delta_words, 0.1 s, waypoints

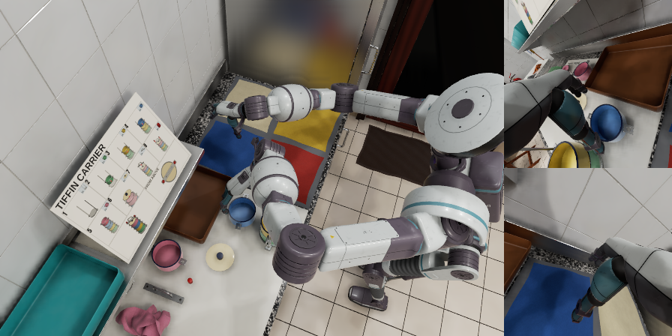R -108 1363 1021, -10 99 8, -76 -13 63, 119, tips 21 -14 152, 30 130 154, 6 130 155. L -39 1367 681, 5 100 -8, 86 0 51, 119, tips 22 14 152, 30 -130 153, 5 -130 155. Base. Camera 1519, 0 86 51, 100 0 0

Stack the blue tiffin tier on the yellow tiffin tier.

R right 0 tipaway 0t500500500i500500500m500500500 L down 51 away 1 tipaway 0t500500500i500500500m500500500 B500500500
